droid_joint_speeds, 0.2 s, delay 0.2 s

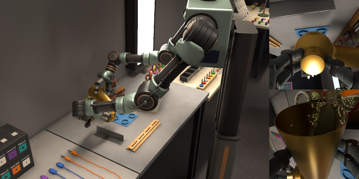R joints 23 6 61 50 -75 106, 590 -137 134, 22 67 -71, -36 -62 -69, 63, tips 0 -41 145, 12 40 146, -12 40 146. L joints 29 0 48 52 -94 148, 506 51 137, -21 -78 -58, 91 -38 17, 30, tips 0 23 145, 12 -24 147, -12 -23 147. Torso joints 943. Base. Camera 102 1249 970, 18 -86 -48, -98 -20 0

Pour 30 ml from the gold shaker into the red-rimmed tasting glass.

[-0.24, -0.07, 0.37, -0.25, 0.19, -0.06, 0.62, 0.000, 0.000, 0.000, 0.000, 0.000, 0.000, 0.000, 0.000, 0.000, -0.01, 0.00, 0.02, 0.00, 0.00, 0.00, 0.88, 0.000, 0.000, 0.000, 0.000, 0.000, 0.000, 0.000, 0.000, 0.000, 0.000, 0.000, 0.000, 0.00]
